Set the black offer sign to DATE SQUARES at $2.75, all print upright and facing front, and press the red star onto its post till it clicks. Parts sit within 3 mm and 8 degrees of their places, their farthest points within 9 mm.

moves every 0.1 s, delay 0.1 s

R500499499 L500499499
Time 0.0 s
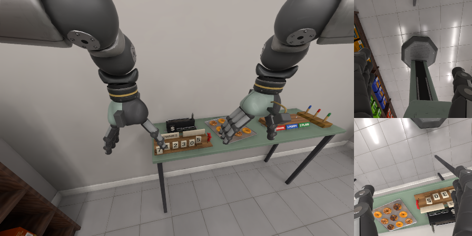C532 R554560321501600500400501503126t500425645i523574647m500574647r477574647e601487261 L469560312499600500600501498126t500576645i523426647m500426647r477426647e405486271 E501532

B502500503
B506499512
B513499525
B519499537
L498501502 B525499547
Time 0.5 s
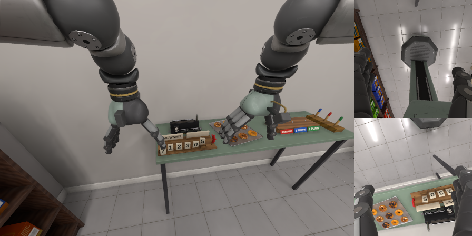C532 R554560322500600500400500503126t500425645i523574647m500574647r477574647e600487262 L469560313499600500600501498126t500576645i523426647m500426647r477426647e405486272 E501532

B529498556
B533498564
B536498570
B539499575
B540499577
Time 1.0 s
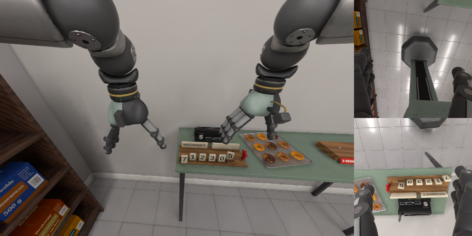C532 R554560322500600500400500503126t500425645i523574647m500574647r477574647e600487261 L469560312499600500600501498126t500576645i523426647m500426647r477426647e404486271 E501532

B539499575
B537499573
B535499568
B533498563
B528498554
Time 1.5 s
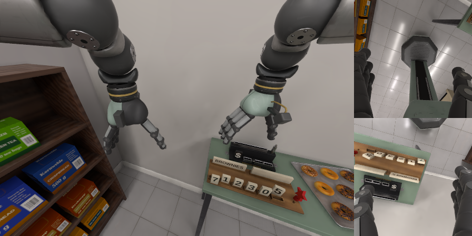C532 R554560321501600499400501503126t500425645i523574647m500574647r477574647e601487260 L469560312499600500600501498126t500576645i523426647m500426647r477426647e405486270 E501532

B523499546
B517499534
B511499523
B505499511
hold
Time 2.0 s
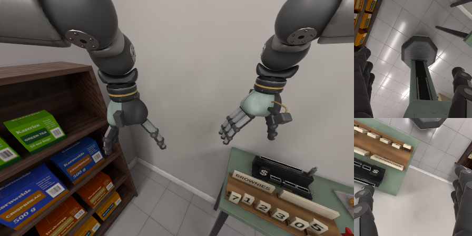C533 R554560321501600499400501503126t500425645i523574647m500574647r477574647e601487260 L469560311500600500600500498126t500576645i523426647m500426647r477426647e405485270 E501532

hold
R500500499
hold
hold
hold
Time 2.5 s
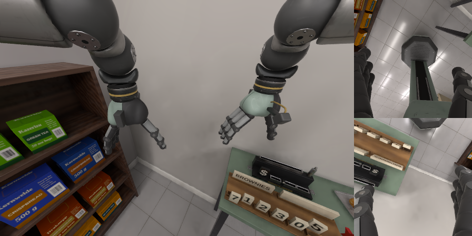C532 R554560321500600499400500503126t500425645i523574647m500574647r477574647e601487261 L469560312499600500600501498126t500576645i523426647m500426647r477426647e405486271 E501532

L500499498
hold
hold
hold
E487504
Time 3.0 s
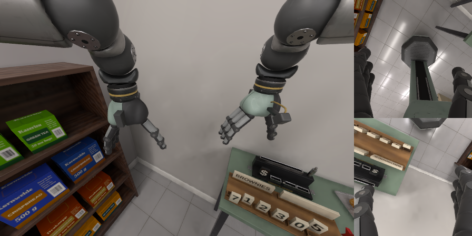C532 R554560321500600500400500503126t500425645i523574647m500574647r477574647e601487261 L469560312499600500600501498126t500576645i523426647m500426647r477426647e405486271 E501532

E460511
E426521
E395529
E376535
E372536
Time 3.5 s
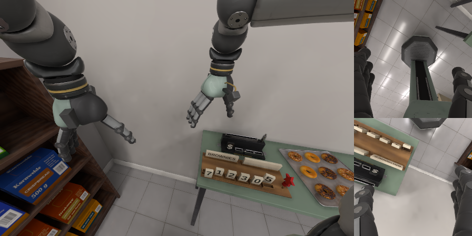C539 R513557337501600500407500464126t500425645i523574647m500574647r477574647e579485299 L438557295499600500593501538126t500576645i523426647m500426647r477426647e395483232 E478539

E385533
E412525
E448515
hold
hold
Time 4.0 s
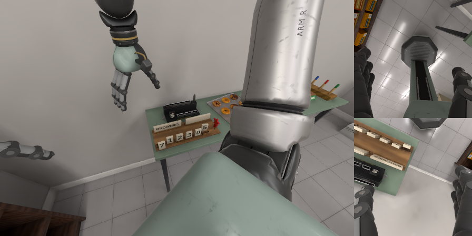C546 R466555334501600500431500427126t500425645i523574647m500574647r477574647e542482329 L416555265500600499568501573126t500576645i523426647m500426647r477426647e404481189 E453546

hold
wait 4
Ri500506498r500506498
Ri500516492r500516492
Ri500516492r500516492
Ri500521486r500521486
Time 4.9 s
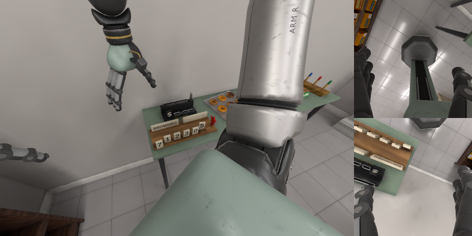C546 R464555334501600500432500426126t500425645i523583643m500574647r477583643e540482329 L415555263500600499567501575126t500576645i523426647m500426647r477426647e404480188 E452546

Ri500515489r500515489
Ri500511491r500511491
hold
hold
R501500499t500502500m500498500
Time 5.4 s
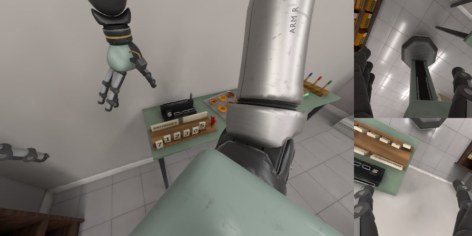C546 R464555334501600500432500426126t500424645i523602629m500574647r477602629e540482329 L415555263500600499567501575126t500576645i523426647m500426647r477426647e404480188 E452546

R502502499500499500500t500506500m500495500
R504505500500497500500t500509500m500492500
R506509501500495501500t500510500m500490500
R509514501499493501500t500510500m500490500e510504504
R511518502499491501500t500508500m500490500
